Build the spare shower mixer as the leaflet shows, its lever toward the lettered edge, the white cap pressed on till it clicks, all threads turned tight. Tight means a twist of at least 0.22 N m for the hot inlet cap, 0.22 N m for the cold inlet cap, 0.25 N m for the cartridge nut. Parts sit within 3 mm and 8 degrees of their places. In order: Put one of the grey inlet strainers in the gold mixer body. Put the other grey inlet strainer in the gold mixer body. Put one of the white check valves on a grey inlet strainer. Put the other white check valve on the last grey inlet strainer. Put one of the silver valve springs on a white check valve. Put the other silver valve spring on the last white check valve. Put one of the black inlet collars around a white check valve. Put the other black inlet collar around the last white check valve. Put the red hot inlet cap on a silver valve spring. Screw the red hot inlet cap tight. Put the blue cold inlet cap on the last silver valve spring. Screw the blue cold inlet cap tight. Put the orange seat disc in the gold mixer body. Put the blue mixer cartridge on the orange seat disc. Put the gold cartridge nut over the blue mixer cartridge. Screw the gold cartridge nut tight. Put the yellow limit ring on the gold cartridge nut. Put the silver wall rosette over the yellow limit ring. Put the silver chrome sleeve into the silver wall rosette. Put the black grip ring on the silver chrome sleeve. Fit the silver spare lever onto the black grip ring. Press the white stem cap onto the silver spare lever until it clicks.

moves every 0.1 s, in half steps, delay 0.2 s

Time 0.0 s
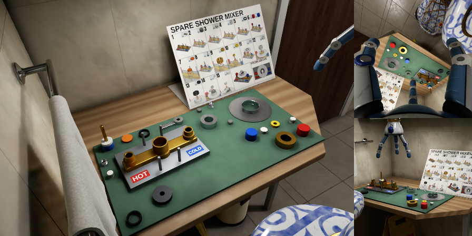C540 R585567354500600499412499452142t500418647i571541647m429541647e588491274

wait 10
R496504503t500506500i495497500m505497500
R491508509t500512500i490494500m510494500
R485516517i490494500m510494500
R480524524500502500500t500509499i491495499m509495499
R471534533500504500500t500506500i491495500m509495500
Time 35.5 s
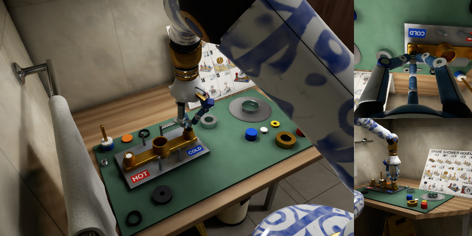C540 R501618387500600500400500497012t500486646i512507646m487507646e510518316

Rt500508496i490495495
hold
R500502500
R497506501
R497508501
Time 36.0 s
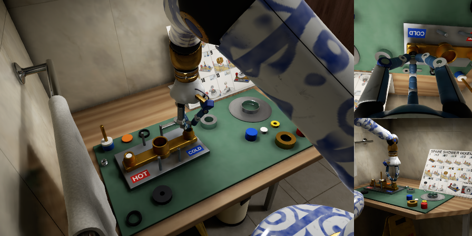C540 R501619387500600500400500497012t500486646i512507646m487507646e509518316

R500508500
R500508500
R500508500
R500508500
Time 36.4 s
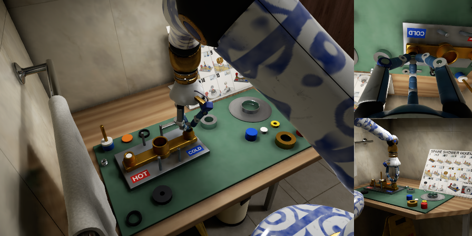C540 R500621387500600500400500497012t500486646i512507646m487507646e509519316

R500508500t500506497i493496496m508495496
R500504500500502500500t500502499i498499499m503498499
R500502500500504500500t500499500i501500500m499500500
R500500500500500500500t500499500i501501500m499501500
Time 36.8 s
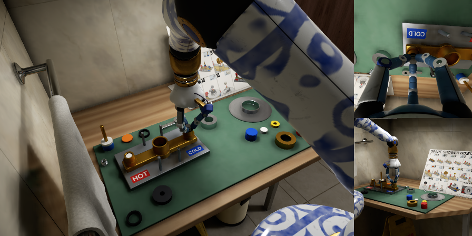C540 R500623387500600500400500497012t500486646i512507646m487507646e509519317

Rt500498500i501501500m498501500
R500498500500498500500t500498500i502501500
Rt500496500i503502500m497502500
R500500500i503502500
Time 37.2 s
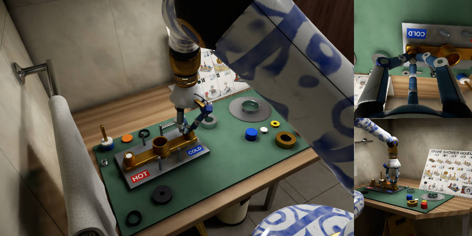C540 R500623387500600500400500497016t500484646i514508646m486508647e509520317

Rt500497500i503502500
R500498500m498501500
R501490503
R505484509t500497500i503501500m497501500
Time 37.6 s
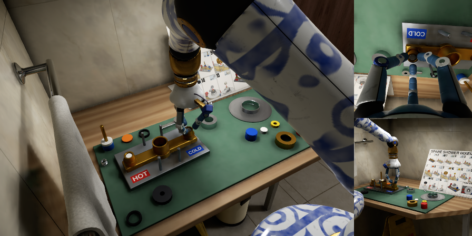C540 R500623387500600500400500497023t500480646i517510646m483510647e509520317

R514484527i502501500m498501500
R523488549t500498500e506518534
R534498572500498500500e509534555
R542508589e516544572
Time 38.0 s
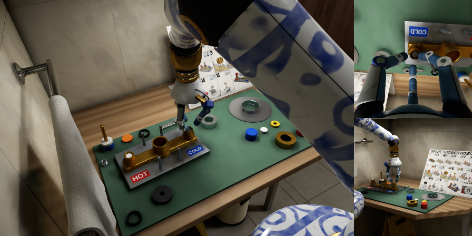C540 R501620390500600500400500497028t500478646i519511646m481511647e510519318

R545514597500498500500
R545516599
R545516599502498501500
R545518597
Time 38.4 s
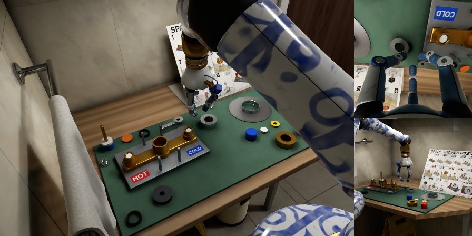C540 R509621408501600499400501495030t500477646i520511647m480511647e513528332

R538524583502498501500
R530528563
R517526535
R506522514
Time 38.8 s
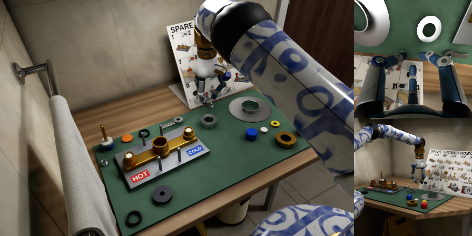C540 R518625426501600499400501494030t500477646i520511647m480511647e523543349

R500514504
hold
hold
hold
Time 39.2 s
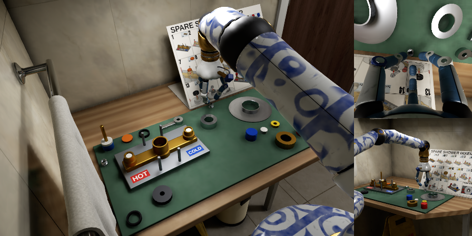C540 R521630432501600499400501494030t500477646i520511647m480511647e526549354

R504506500
R510514503
R510526503
R506532501
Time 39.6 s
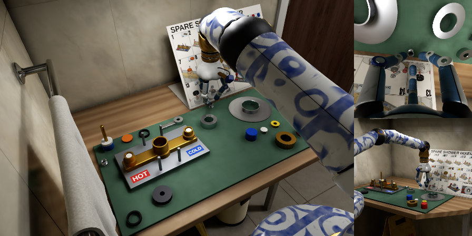C540 R521631433500600500400500494030t500477646i520511647m480511647e526549354

R503526499e493516501
R500518500
hold
hold
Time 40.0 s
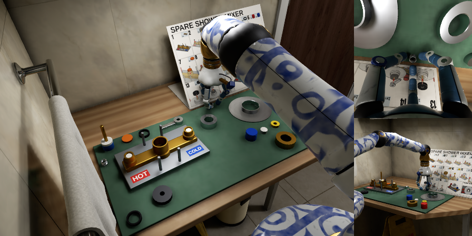C540 R523637433501600500400500494029t500477646i520511647m481511647e526552355

Rt500502500i498499500m501499500
R500502500t500508500i493496500m506496500
Rt500503500i498499500m501499500
Rt500504499i494497498m506497498
Rt500507497i490494495m510494495
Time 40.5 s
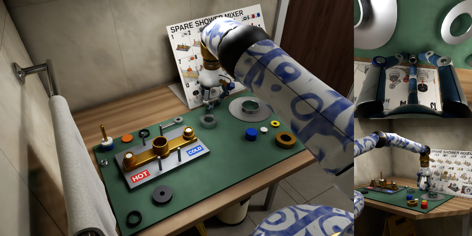C540 R522638433500600500400500494025t500479647i518510647m483510646e526553355

Rt500504500i496498500m503498500
Rt500498501i502501502m497502502
Rt500501500i499499500m501500500
Rt500504497i494496496m506497496
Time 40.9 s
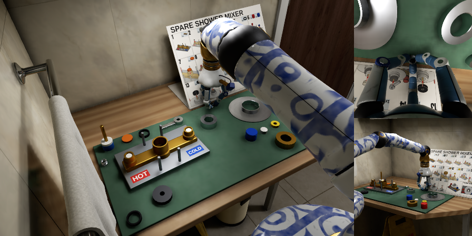C540 R522638433500600500400500494013t500484646i513507645m488507645e526553355

Rt500508497i491495495m509495496
Rt500506498i493496497m506496498
hold
Rm506496497
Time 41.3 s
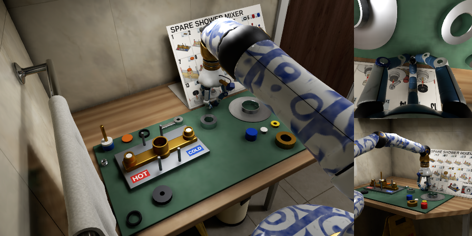C540 R522638433500600500400500494013t500484645i512507645m488507645e526553355

hold
Ri493496496
R500498500t500506497m507496496
R501490498
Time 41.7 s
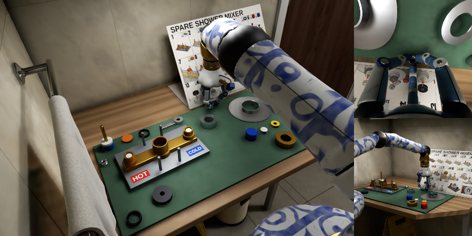C540 R522638433500600500400500494013t500485646i512507646m488507646e526553355

R500480496
R490468480i493495496
R478460458i492495496
R464456432t500507497m508495496
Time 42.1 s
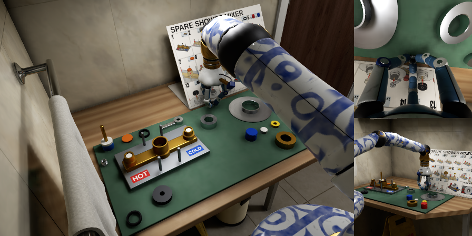C540 R522636433500600500400500494012t500485646i512507646m488507645e526551354

R457456410i491495495
R451458399e452422415
R447458397e458430411
R447460397e469438412
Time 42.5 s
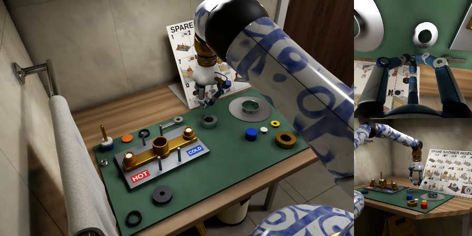C540 R516627419500600501400500494012t500485646i512507646m489507645e518536342

R452464401e478446416
R457476415e485458430
R467490435e489474448
R480506459e491490472
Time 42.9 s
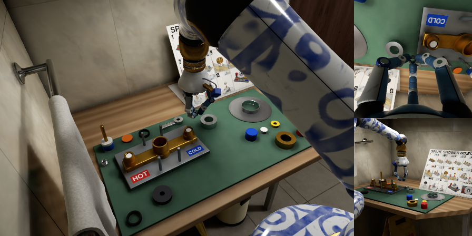C540 R505619397500600501400500494012t500485646i512507646m488507645e511522323

R491514482e494502490
R496512494
hold
hold
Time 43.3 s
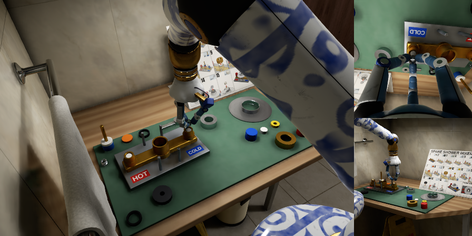C540 R500619388500600500400500494012t500485646i512507646m488507645e509518316

hold
hold
R500504500
R500508500
R502510501
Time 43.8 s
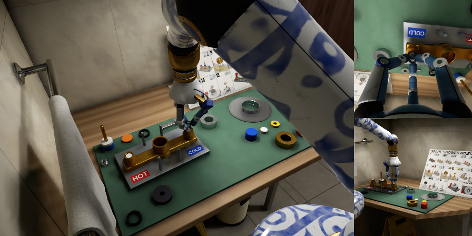C540 R500620387500600500400500494012t500485646i512507646m488507645e509519316

R502510501
R500510500i492494496m509495495
R500510500t500506498i494496497m507496497
R500506500500502500500t500502499i498499499m502499499
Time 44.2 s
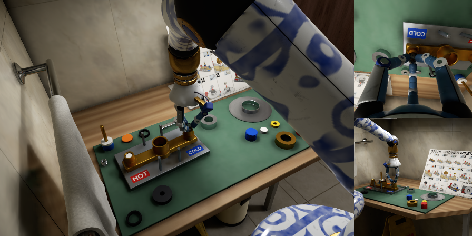C540 R500622387500600500400500494012t500485646i512507646m488507645e509520317

Rt500499500i500501500m499500500
R500500500t500499500i501501500m499501500
R500500500500498500500t500498500i502501500m498501500
Rt500498500i502501500m498501500
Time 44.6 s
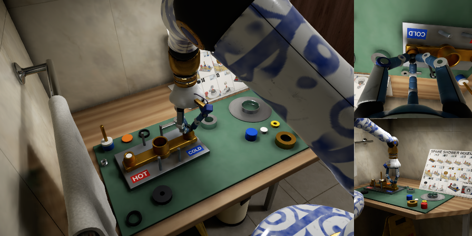C540 R500623387500600500400500495015t500484646i513508646m487507646e508520317

Rt500497500i503502500m497501500
Ri503502500m497502500
Rt500498500m497502500
Ri502501500
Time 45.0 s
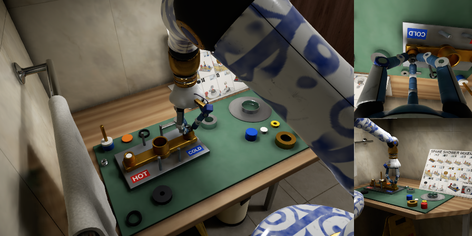C540 R500623387500600500400500494019t500481646i515509646m486508646e508520317

Rt500499500i502501501m498501501e520486510
Re539474521
Re548472525
Re548476525
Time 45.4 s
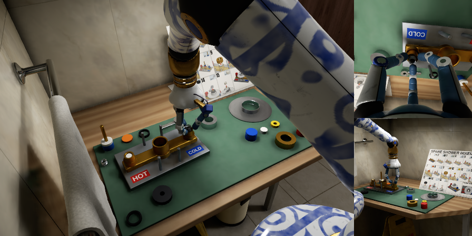C540 R500623387501600500400501494024t500480646i517510646m483510646e510519318

Re545480526
R501498503e545482526
R501498503501500503500e535488519
Re516494508
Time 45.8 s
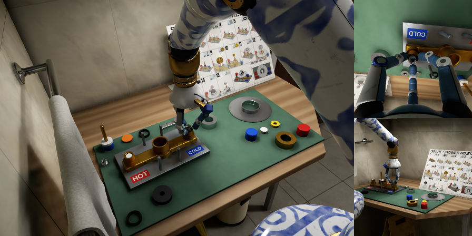C540 R500623387501600500400501494026t500479646i518511647m482510647e520514324

hold
hold
hold
hold
R501502498498500499500e510500507
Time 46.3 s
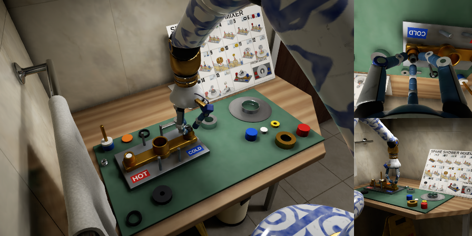C540 R500623388500600500400500494026t500479646i518511647m482510647e524512326

Re525498517
Re536494522
R499496502e536494522
R499496502502500501500e524496514
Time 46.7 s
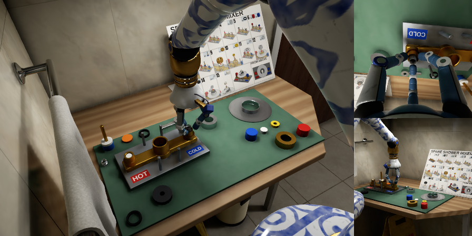C540 R500624387500600499400500493026t500479646i518511647m482510647e526512328

Re511498505
hold
hold
R500486500
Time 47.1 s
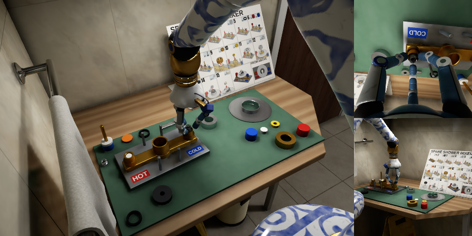C540 R500623387500600500400500493026t500479646i518511647m482510647e532511331

R498470499
R490458497500502500500
R475454492500504500500t500498500i501501500m499501500
R447464486498510504500
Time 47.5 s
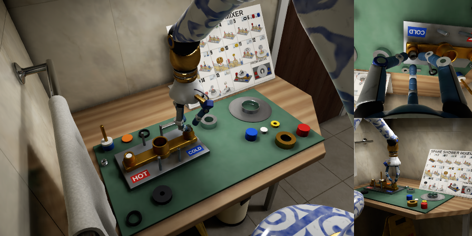C540 R500619387500600500400500494026t500479646i518511647m482510647e532510330

R421478475496518505500
R407496473495526506500i501500500
R403508471494530508500
R408514474493532510500
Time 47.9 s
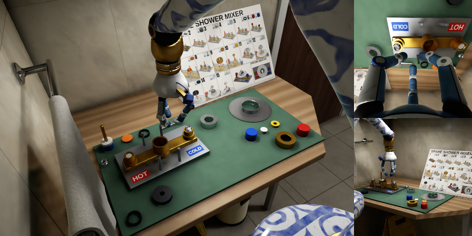C540 R486613384498600499400498504029t500477646i519511647m481511647e530509327

R412516475493534510500
R415518475493534510500
R413522474493534510500
R408526474491534509500
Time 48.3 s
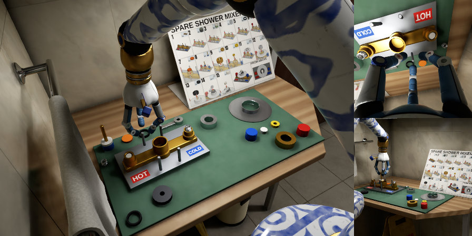C540 R467616378491599495404493529029t500477646i520511647m481511647e521515327

R403532471492532507500
R412540475493524505500
R427546481496514505500
R459544489498508504500
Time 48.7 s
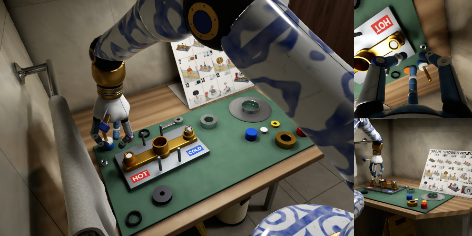C540 R446622372485599492414491551029t500477646i520511647m481511647e511524326

R483534494
R497518501
hold
hold
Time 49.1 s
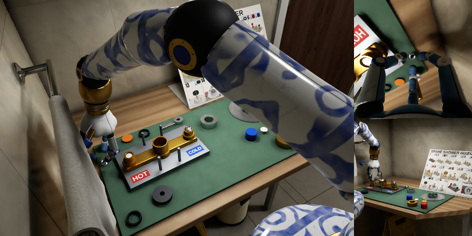C540 R439630369484598491417491555029t500477646i520511647m481511647e505533327

R500498500
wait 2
R502496501499502502500
R501496503500506500500
R500508504500514496500
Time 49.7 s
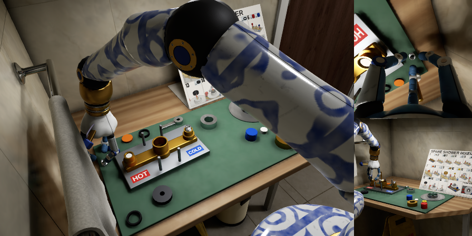C540 R438630370483598492417491555029t500477646i520511647m481511647e505534327

R497520505500520491500
R497528505503518490500
R499530502503512488500
R500526500504506491500
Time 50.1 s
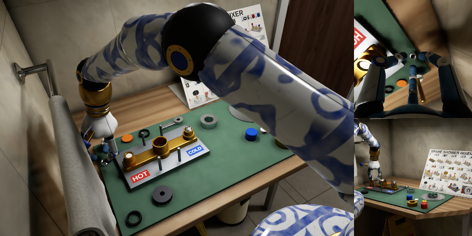C540 R438632371485599493423493563029t500477646i520511647m481511647e503536327

R500518500503502495500
R500508500502500496500
hold
hold
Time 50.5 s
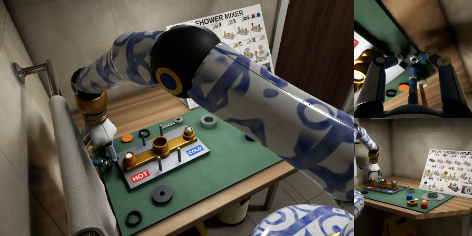C540 R438637371491600496426496567029t500477646i520511647m481511647e500541326

Rt500502500i497498500m503498500
Rt500508500i495497500m505497500
Rt500510500
Rt500505500i495497500m505497500
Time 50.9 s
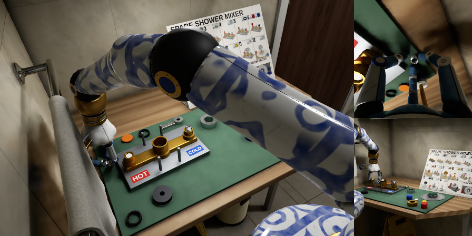C540 R438638371492600496426497567027t500478646i519511647m482511647e499541325

Rt500504500i495497500m505497500
Rt500502499i496498498m503498498
Rt500505498i493496496m507496496
Rt500508496i489494493m510494493
